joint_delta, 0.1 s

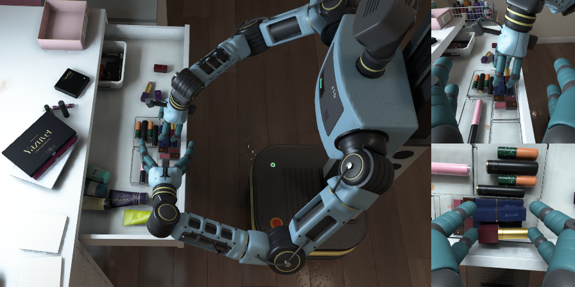R joints 48 12 -52 88 34 -96 138, 539 -31 714, 28 5 -96, 6 -100 -4, 59, tips 19 -38 131, 19 38 131, -19 39 131, -19 -38 131. L joints 35 31 -22 81 110 -80 15, 530 102 834, 2 -97 -26, -100 0 -5, 112, tips 18 66 131, 19 -66 131, -19 -66 131, -19 66 131. Torso joints 528. Camera 463 655 1978, -5 -45 -89, -100 0 5

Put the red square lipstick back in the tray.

R489501494491492519497499t500500500i500500500m500492500r500508499 Lt500499500i500500500m500500500r500500500
